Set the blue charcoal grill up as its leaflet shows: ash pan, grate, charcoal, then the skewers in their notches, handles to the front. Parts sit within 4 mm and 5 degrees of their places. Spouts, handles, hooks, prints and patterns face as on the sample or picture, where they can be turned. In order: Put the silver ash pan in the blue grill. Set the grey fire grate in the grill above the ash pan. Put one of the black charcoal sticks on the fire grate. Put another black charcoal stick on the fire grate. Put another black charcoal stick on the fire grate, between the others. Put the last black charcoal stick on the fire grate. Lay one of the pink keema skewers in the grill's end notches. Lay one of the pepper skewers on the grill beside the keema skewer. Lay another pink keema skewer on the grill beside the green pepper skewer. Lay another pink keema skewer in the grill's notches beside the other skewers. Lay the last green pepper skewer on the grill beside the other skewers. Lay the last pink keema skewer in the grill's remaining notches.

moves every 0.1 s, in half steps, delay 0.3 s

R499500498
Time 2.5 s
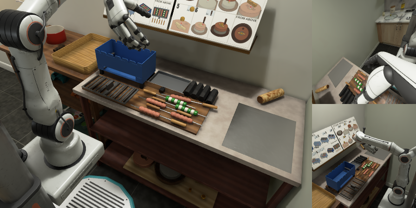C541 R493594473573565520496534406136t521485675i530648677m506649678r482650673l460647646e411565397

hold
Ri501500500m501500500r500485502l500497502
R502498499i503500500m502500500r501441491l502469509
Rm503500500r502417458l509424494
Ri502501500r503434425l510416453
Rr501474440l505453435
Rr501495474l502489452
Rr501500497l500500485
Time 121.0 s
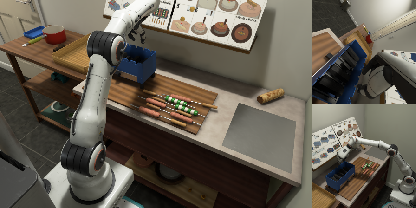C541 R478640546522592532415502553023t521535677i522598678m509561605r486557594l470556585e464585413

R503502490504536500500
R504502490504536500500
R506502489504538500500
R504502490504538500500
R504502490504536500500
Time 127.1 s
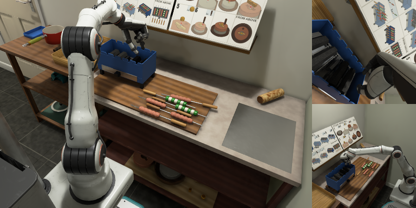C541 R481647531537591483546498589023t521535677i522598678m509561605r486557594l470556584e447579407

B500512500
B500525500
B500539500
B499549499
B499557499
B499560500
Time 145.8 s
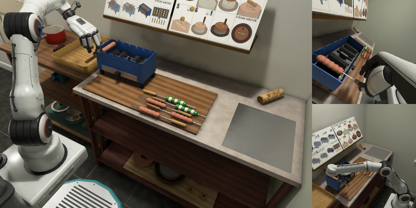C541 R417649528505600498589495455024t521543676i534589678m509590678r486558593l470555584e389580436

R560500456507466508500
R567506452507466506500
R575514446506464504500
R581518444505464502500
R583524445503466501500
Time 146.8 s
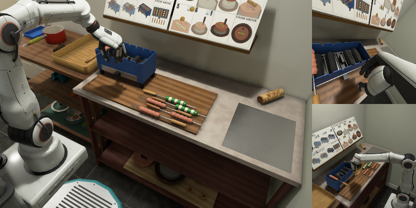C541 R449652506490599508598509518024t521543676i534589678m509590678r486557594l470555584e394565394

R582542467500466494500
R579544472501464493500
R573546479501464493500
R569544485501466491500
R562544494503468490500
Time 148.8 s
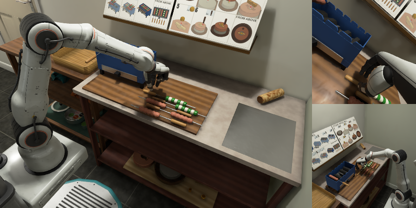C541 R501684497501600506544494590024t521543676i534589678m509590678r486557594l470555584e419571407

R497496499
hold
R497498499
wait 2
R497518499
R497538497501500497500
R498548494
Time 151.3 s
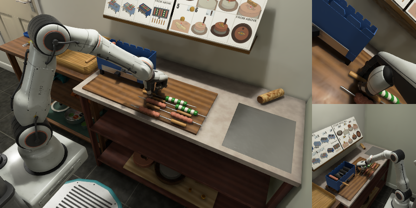C541 R501696497503600506544494590014t521545677i534581678m509582678r486557594l470555584e423574410

R498498501t504534487i497485494m498485493r500500496l501500496
R498480501499500496500r500500496l501501496
R498458501499500492500i497484494m499485493r500500496l501501496
R495436498499498487500r500500496
R492426490498494484500m499484492r500501496l500501497
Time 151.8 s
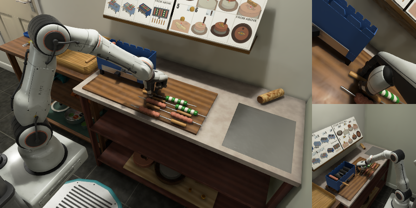C541 R500696497503600506544494590010t520548676i533579678m509581677r486557590l470556580e423574410

R486426482503486481500r500501496l500501497
R481434473508478484500
R477440469511472485500r499501497l500501497
R474442472513470484500
R466444475512470482500
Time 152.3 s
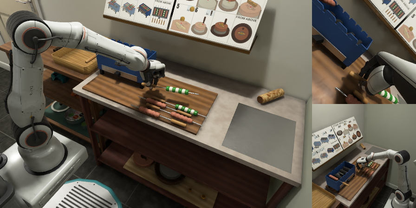C541 R499679495516598508536487592010t520548676i533579678m508581678r486557583l470557575e413569403

R461446479510470483500r500502498l500501499
R455450486507468486500
R451452492506466489500
R443454497503464490500r499502499
R436454502499464492500
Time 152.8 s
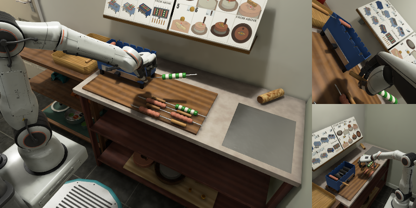C541 R491663489527593524506473596010t521548676i533579678m508581678r486559580l469559572e400565392

R433460510496464495500
R429462516494462496500
R427468523495464498500
R425472528497464497500
R423478533497462497500
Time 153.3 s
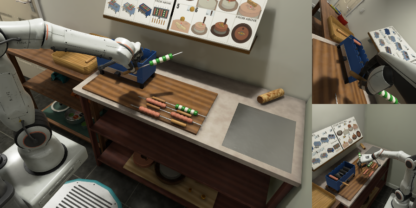C541 R474652491526590534472474592010t521548676i533579678m508581677r485561579l469559572e391565386

R422482536495462498500
R422486542494464500500
R424490548490464502500
R430496550484466504500
R437498551481468507500
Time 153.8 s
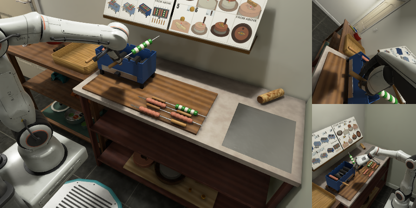C541 R453645500518591537442480579010t521548676i533579678m508581677r485561579l469559572e391565385

R444502553481470507500
R448506553481472507500
R450508553480474508500
R458506545481478506500
R470504534486484503500
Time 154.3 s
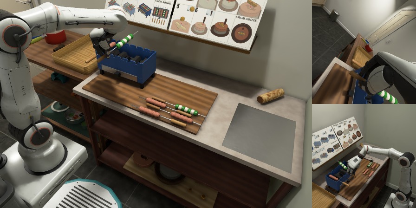C541 R435645513505597525422488561010t521548676i533579678m508581677r485561579l469559572e400566397

R480502521493490503500
R490500508
R496498501
R499498498503500501500
R501498497
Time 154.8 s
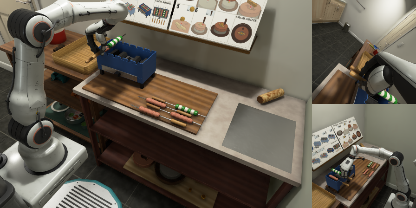C541 R426647522498599511413493549010t521548676i533579678m508581678r485561579l469559572e408571414

hold
hold
Rt503532488i497485494
hold
hold
R500496496
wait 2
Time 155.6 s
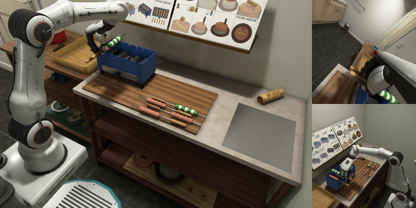C541 R426647523497599511413492549010t520548676i533579678m508581678r485561579l469559572e408571415

R501498497
hold
R499508498500500500500
R498524501496500501500
R499534503494500502500
R501534502496502501500
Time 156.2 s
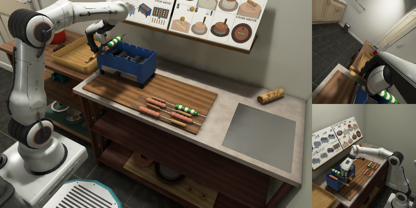C541 R426647522497599511413492549010t520548676i533579678m508581678r485561579l469559572e408571415

R499530498
R499522496500500500500
R499512498
hold
hold
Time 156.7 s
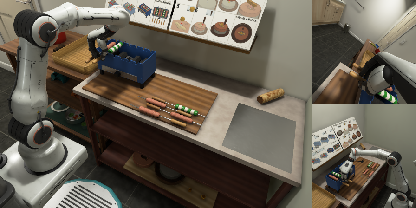C541 R426657523495600507414492550010t520548676i533579678m508581678r485561579l469559572e410573418

hold
R500498496
R498498494
hold
hold
hold
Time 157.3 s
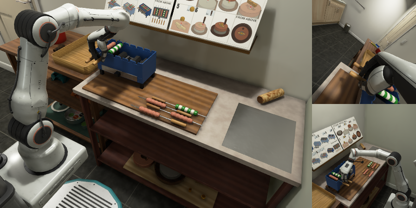C541 R426658523496600507414493550010t520548676i533579678m508581678r485561579l469559572e410573419

R501498497500500500500t501517495i499492497m500492496
Rt501500500i500499500m500499500
Rt500499500i500501500m500501500
Rt500499500i500502500m500502500
Rt500499500i500502500m500502500
Rt500498500i500503500m500503500
Rt500496500i500507500m500506500r500498505l501498505
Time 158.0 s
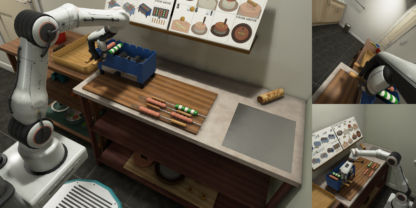C541 R426658523495600507414493550014t521545677i534580678m509582678r485561579l469559572e410573419

Rt501498500l500498504
Rt501500500r500498509l501497508
Rr500498507l501499505
R499496496t500501500r500500505l501500504
R499490496r500500503l501500502
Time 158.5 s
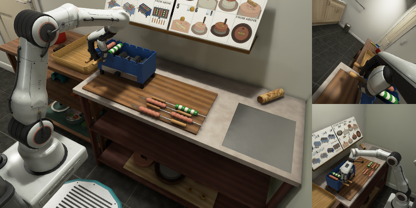C541 R426658523496600507414493550024t521542677i534587678m509588678r485559583l469558576e410573418

R499480498r500500503l500500502
R501472497l500500502
R506464493504502499500r500499502l501500502
R514454486508506499500
R528458474514512498500l501499501
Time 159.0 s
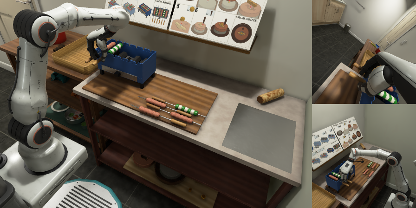C541 R426656522496600507414493550024t521543677i534589678m509589678r486558592l469556582e410573418

R544470460522518495500
R554484452527522493500
R559494448527526493500
R566504445525528492500
R571512441521530494500
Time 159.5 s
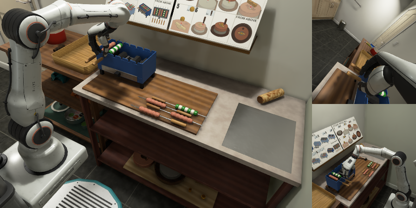C541 R432647518499598518418489556024t521543677i534589678m509589678r486557594l470555585e406568408

R575520440516532496500
R580526435510534498500
R584532436506536500500
R584536436503536503500
R583536438501534504500
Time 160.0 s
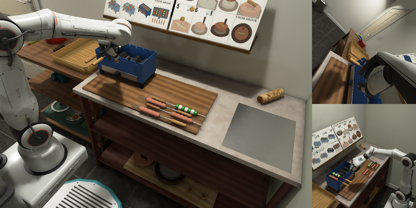C541 R451648504512592538435478573024t521543677i534589678m509589678r486557594l470555585e397565391

R582538437499534503500
R580542437499532503500
R580542437501534502500
R581542439500534504500
R581542439498534505500
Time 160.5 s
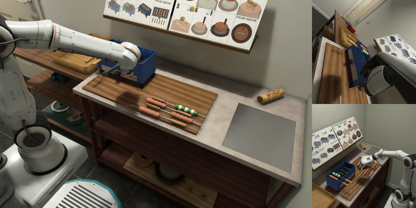C541 R474657487521591537463473589024t521543677i534589678m509589678r486557594l470555585e396565389

R582542441497534508500
R580540442494532511500
R582536441488532513500
R581534444487532516500
R578530447488532518500
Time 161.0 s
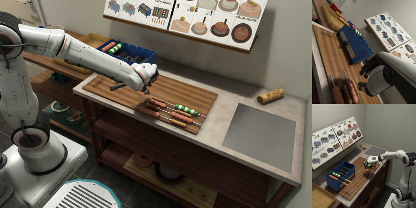C541 R496669469525592530494471596024t521543677i534589678m509589678r486557594l470555585e403565390

R578530447487532520500
R573526451489528520500
R569524453489528520500
R556518462491522515500
R537512474493516509500
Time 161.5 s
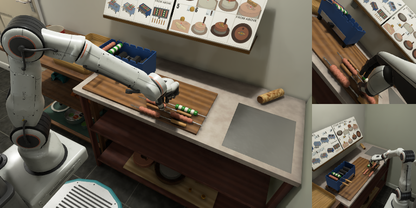C541 R516679453514598514526482595024t521543677i534589678m509589678r486557594l470555585e417568392

R522506485495510504500
hold
hold
hold
R498498501500500500500
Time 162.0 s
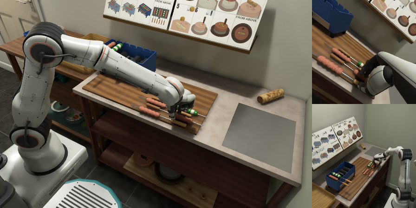C541 R529684443502600507545493589024t521543677i534589678m509589678r486557594l470555585e428572392

hold
R497502497506500498500
R494506496513500495500
R491512493520500492500
R490516491523500488500
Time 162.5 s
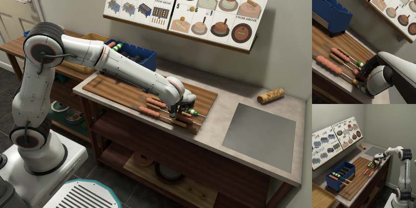C541 R529684443502600506545493589024t521543677i534589678m509589678r486557594l470555585e428572392

R493526492522500489500
R497534497517500493500
R497538499
R498532501
R498524501
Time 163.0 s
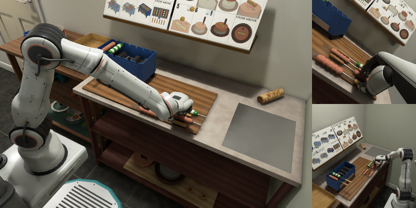C541 R528687442511597523544475586024t521543677i534589678m509589678r486557594l470555585e428573390

R497518499
R497508499
hold
hold
hold
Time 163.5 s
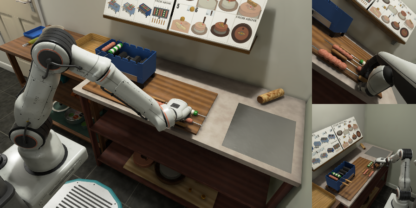C541 R528696442512596526543471585024t521543677i534589678m509589678r486557594l470555585e434575389

hold
R496498501
hold
R496498501
hold
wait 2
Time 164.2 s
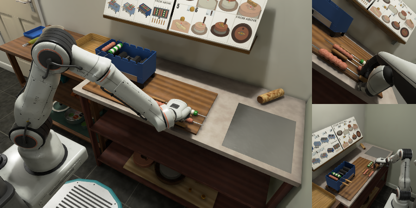C541 R528696442512596526543471585024t521543677i534589678m509589678r486557594l470555585e434575389

R501498502t500506500i500495500m500495500
R501498504
R500500504t500506500i500494500m500495500
Rt500501500i500499500m500495500
Rt501507498i499497499m500497499
R498496501t502520493i498491497m500493496r500501496l500501497
R499476498503500503500t503532488i497485494m499488493r500500496l501500496
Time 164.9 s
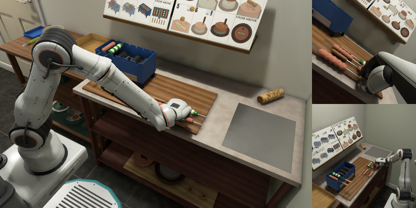C541 R528696443512596526543471585015t521548677i534584678m509584678r486557594l470555585e434575390

R498456494505500507500t503533487i497483494m499486493r500500496l501501496
R496436495504502511500i497483494r500500496l501501496
R490426502502506514500t504533487r500500496
R480418519494514517500r500501496l501501497
R467416537490522519500r500501496l500501497
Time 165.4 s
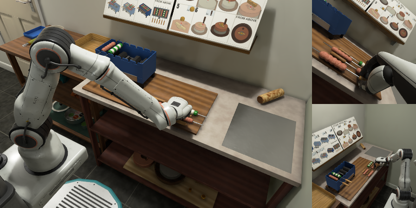C541 R528692443510596528544471585011t521550676i533583678m508582676r486557590l470556581e432574389

R461416548489526520500
R459422547489528522500r500501496l500501497
R456430546490528519500
R451436545494530517500
R446440548496530517500t505534487r499502498l500501499
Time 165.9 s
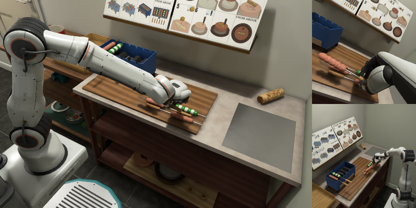C541 R521671449498597523560483578011t520550677i533582678m508582676r486558584l470558575e416568390

R444446548496532517500
R441450547497532514500
R438456549498532512500
R433460548500532511500
R431466549499532509500
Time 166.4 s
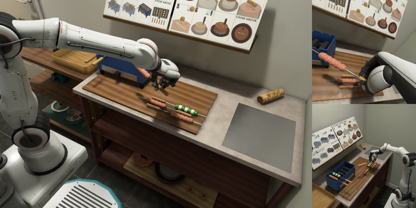C541 R507655462487598518581500559011t520550677i533582678m508582676r486560580l469560573e399565389

R428472551499532507500
R425476554500534506500
R423480555500534504500
R420484558499534503500
R415490562498534501500
